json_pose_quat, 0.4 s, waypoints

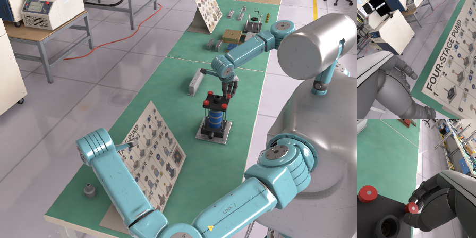R 436 -323 987, 0 0 -100, -11 -99 0, 17, tips 16 30 124, 24 63 125, 6 61 125. L 506 386 1108, -5 -13 -99, -94 34 0, 44, tips 15 -6 124, 15 -87 125, 6 -44 74. Base. Camera -6 805 1783, 42 -67 -62, -85 -53 0
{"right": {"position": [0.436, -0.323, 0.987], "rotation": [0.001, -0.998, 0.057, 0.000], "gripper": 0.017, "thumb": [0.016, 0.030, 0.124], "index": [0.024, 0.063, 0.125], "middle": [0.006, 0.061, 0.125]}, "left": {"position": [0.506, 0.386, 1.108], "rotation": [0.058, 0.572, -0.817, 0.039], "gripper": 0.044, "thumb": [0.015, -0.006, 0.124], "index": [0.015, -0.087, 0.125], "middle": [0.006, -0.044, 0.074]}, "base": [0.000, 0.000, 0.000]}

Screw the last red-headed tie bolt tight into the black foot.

{"right": {"position": [0.437, -0.322, 0.989], "rotation": [0.001, -1.000, 0.028, 0.000], "gripper": 0.021, "thumb": [0.016, 0.028, 0.124], "index": [0.024, 0.066, 0.125], "middle": [0.007, 0.064, 0.125]}, "left": {"middle": [0.006, -0.043, 0.074]}}
